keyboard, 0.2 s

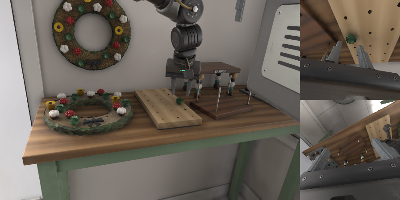R 290 -6 602, 0 100 0, -100 0 -8, 110. L 124 254 737, 6 94 33, -98 0 17, 41. Camera 328, 2 37 93, 100 -5 0

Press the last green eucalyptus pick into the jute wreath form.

-
